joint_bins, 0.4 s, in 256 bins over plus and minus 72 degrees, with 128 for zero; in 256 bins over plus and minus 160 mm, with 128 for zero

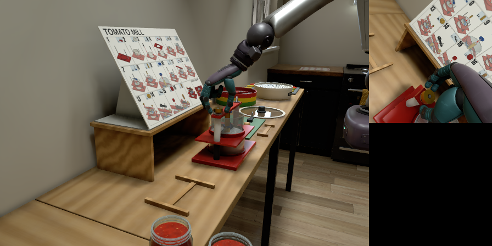R joints -25 21 11 103 -29 22 34, 504 287 181, -1 -1 -100, 92 39 -1, 34, tips 15 22 124, 24 71 126, 7 72 126, -10 40 66, -21 39 60. Torso joints 707. Base. Camera 195 1102 395, 44 -85 -29, -89 -46 0

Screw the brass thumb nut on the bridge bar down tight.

179 146 182 121 149 136 51 92 128 128 128 128 128 128 128 128 128 128 128 128 128 128 128 128 128 128 128
